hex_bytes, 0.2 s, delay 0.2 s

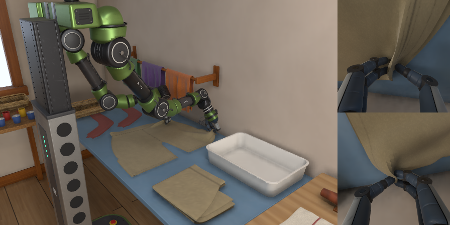R 247 769 1588, 21 93 29, -59 -12 80, 0, tips 0 -5 141, 12 9 145, -12 8 144. L -43 795 1794, 21 98 8, -59 6 80, 11, tips 0 11 139, 12 -19 144, -12 -15 143. Base. Camera 811, -1 38 93, 100 3 0

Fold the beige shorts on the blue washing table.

800800800800800800FFF8008008008008008008008008008047E980881A7F47FAFFF80084C8368007C38228007BC81C800800800
